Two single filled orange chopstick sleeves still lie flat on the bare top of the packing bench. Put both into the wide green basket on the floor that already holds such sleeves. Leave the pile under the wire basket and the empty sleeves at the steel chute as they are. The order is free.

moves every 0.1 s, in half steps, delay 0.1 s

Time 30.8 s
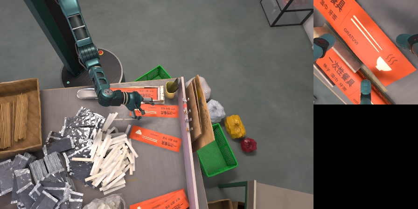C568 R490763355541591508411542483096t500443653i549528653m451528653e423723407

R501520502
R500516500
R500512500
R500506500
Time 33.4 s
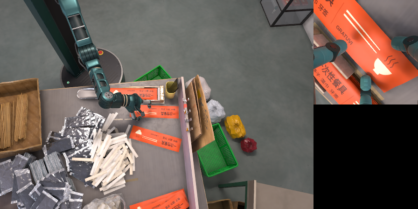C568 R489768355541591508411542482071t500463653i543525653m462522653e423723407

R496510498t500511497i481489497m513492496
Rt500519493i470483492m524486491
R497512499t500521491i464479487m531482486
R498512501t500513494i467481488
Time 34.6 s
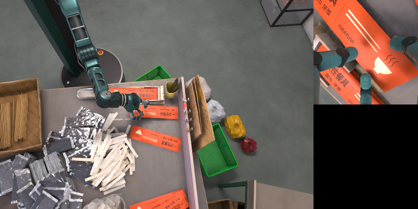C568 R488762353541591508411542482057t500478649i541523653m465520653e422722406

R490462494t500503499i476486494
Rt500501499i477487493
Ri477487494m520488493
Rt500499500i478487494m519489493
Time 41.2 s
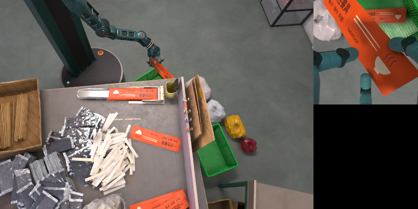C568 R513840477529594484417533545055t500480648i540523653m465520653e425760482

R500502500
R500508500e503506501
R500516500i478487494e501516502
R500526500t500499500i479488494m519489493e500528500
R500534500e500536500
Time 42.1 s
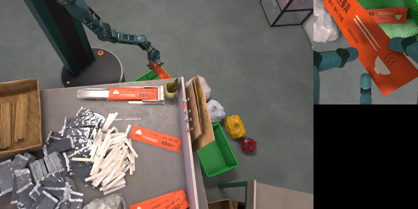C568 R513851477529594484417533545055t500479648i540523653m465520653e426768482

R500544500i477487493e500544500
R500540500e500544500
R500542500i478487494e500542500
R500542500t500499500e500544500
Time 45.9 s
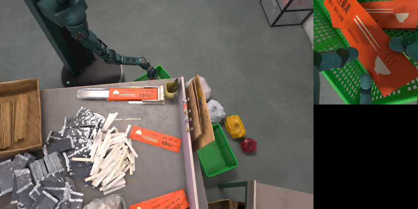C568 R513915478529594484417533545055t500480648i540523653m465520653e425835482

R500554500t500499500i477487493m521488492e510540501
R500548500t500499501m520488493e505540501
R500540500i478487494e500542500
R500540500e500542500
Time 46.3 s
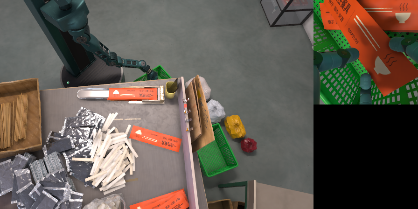C568 R513926478529594484417533545055t500480647i540523653m465520653e426843483

R500542500e500542500
R500544500t500499500m519489493e500542500
R500542500i479488494m519489494e500544500
R500540500t500498500i480488494m518490494e497544499
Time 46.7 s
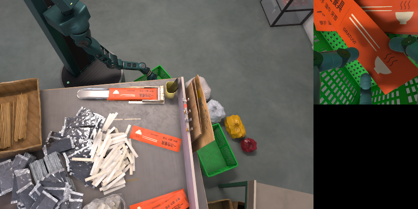C568 R513934478529594484417533545055t500480648i540523653m465520653e426852483

R500540500t500499500e499544498
R500542500t500501500i478488494m519489493e500542500
R500542500i478487494m520488493e500542500
R500538500t500502499i477487493m521488492e497544499
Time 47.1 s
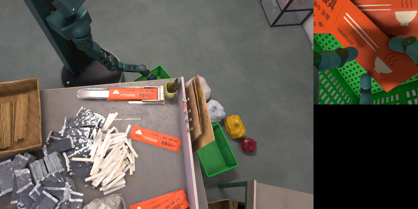C568 R513943478529594484417533545056t500479648i540523653m465520653e426861483

R500528500m521488493e490546499
R500516500t500499500i478487494m520489493e492530498
Rt500499501
hold
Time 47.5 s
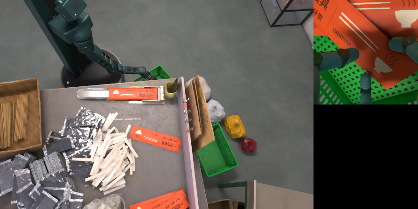C568 R513949478529594484417533545055t500480647i540523653m465520653e425869482

R500500500
hold
Ri479488494m519489494
R500504500t500499500i480488494m518489494
R500508500i480489495m518490494
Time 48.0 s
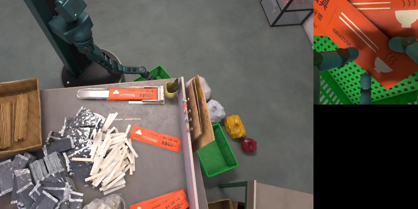C568 R513949478529594484417533545055t500479648i540523653m465520653e425869482

R500510500
R500512500i479488494m519489494
R500512500t500501499i478487493m520488493
R498514501t500502499
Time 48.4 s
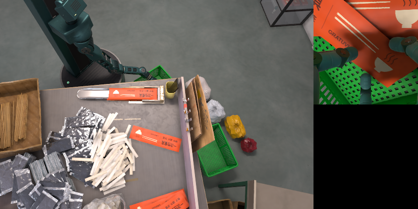C568 R513951478529594484417533545056t500478648i540523653m465520653e426868483

R497514499i478487494
R500500500m521488493
R497498499
hold
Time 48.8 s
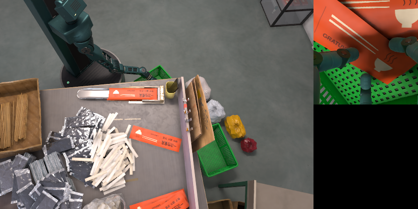C568 R513951478528595484417533545055t500480647i540523652m464521653e428868483

Ri478487494
hold
hold
R500500500t500498501i479488495m520489494
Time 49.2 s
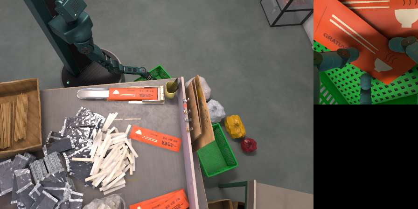C568 R513951478529594484417533545055t500480647i540523652m464521653e427868483

R502500499t500487504i489493498m510495497
Rt500472505i502501500m495503500
R503498498t500468503i509505500m488507499
Ri510506500m486508500
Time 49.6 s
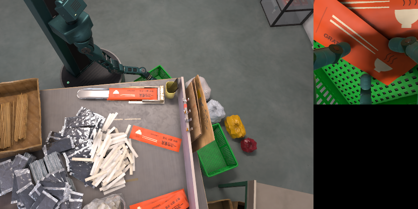C568 R513951477529594484417533545069t500460652i539523652m463522653e427868483

R503498498i509505500m491505500
R503498498t500497500i503502500
hold
R502498499
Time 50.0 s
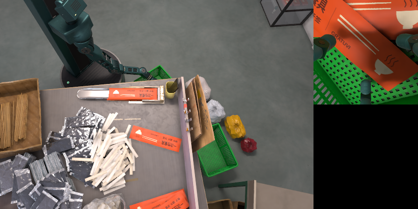C568 R514951477529594484417533545095t500445652i549528652m452528653e427868482

R502496499
R502490499
R500484500
R500476500
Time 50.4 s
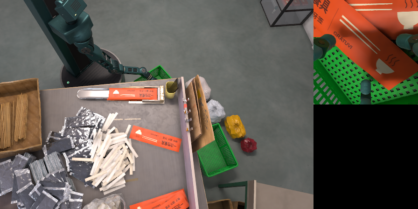C568 R514949477529594484417533545095t500444652i549528652m452528653e427868482

R500470500
R500464500
R500462500
R498474501
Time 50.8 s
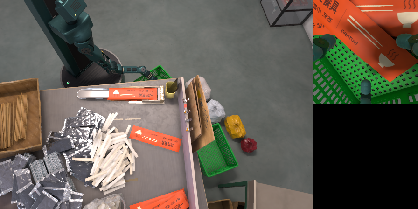C568 R514943477529594484417533545095t500444652i549528652m452528653e423870482

hold
hold
hold
R502498499
R500492500e502492499
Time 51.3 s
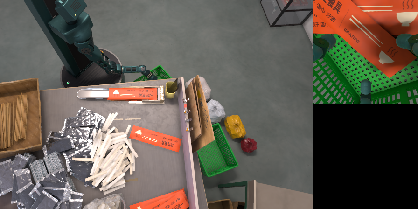C568 R514941477529594484417533545095t500444652i549528652m452528653e422871481

R500484500e502482499
R500474500e502472499
R500466500e502466499
R500458500e500460500
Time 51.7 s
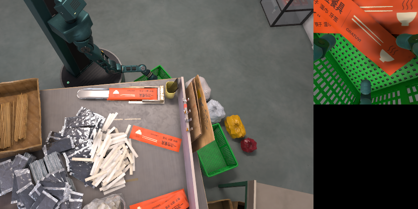C568 R514937477529594484417533545095t500444652i549528652m452528653e422867481

R500452500e499458498
R500448500e497458499
R499448498e497458499
R499454498e500456500
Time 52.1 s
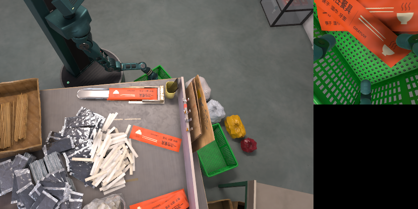C568 R514928477529594484417533545095t500444652i549528652m452528653e421859481

R500456500e500456500
R500458500e503456501
R500456500e502456499
R500456500e500456500
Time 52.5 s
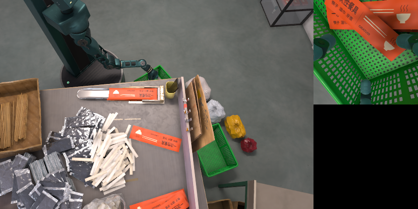C568 R514918477529594484417533545095t500444652i549528652m452528653e421850481

R500456500e502456499
R500456500e500456500
R500458500e502456499
R500456500e500456500
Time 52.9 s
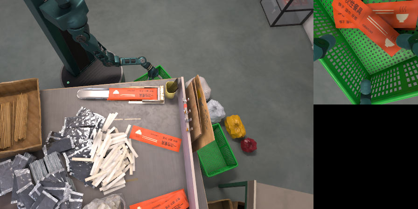C568 R514909477529594484417533545095t500444652i549528652m452528653e421841481

R500456500e500456500
R500454500e500456500
R500458500e500456500
R500456500e500456500
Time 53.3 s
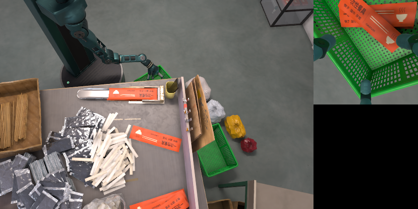C568 R514900477529594484417533545095t500444652i549528652m452528653e421832481

R500456500e500456500
R500458500e500456500
R498460501e500456500
R500454500e500456500
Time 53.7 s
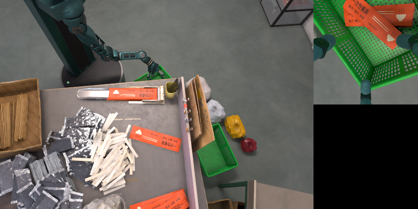C568 R514891477529594484417533545095t500444652i549528652m452528653e421823481

R500454500e500456500
R499456498e502456499
R500456500e502454499
R500454500e500454500
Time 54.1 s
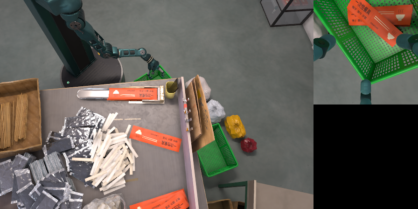C568 R514882477529594484417533545095t500444652i549528652m452528653e421814481

R500456500e502454499
R500458500e503454501
R500464500e504454500
R500472500e505460501
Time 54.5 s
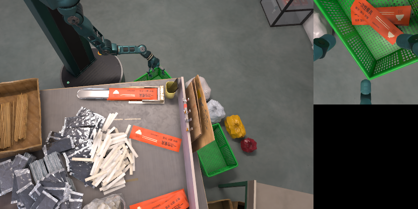C568 R514873477529594484417533545095t500444652i549528652m452528653e421804481

R500482500e503474501
R500490500
hold
hold
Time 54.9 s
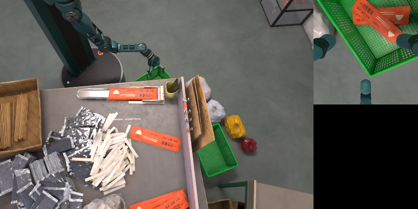C568 R514869477529594484417533545095t500444652i549528652m452528653e422798481

hold
R503508489500496496500
R506516478497490490500
R506520466495486484500
